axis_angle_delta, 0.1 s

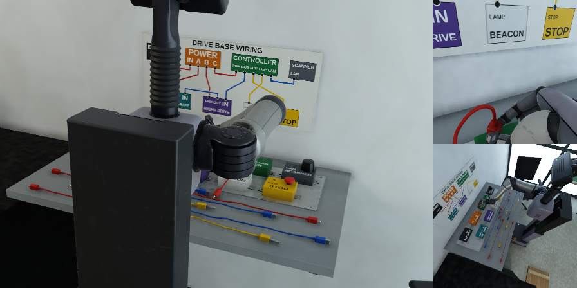R 677 39 69, 52 52 -67, 71 -71 0, 3, tips 13 28 104, 14 49 105, 6 38 53, -8 36 47. Base. Camera -851 -412 735, 88 28 -38, 32 -94 5

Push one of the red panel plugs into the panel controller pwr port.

position: -0.3 0.2 -1.2; rotation: -0.28 0.90 0.34 0.2; gripper: 0.0; thumb: 0.5 2.9 -1.4; index: 0.6 -2.8 -1.5; middle: 0.0 0.0 0.0; ring: 0.0 0.0 0.0
base: 0.0 0.0 0.0
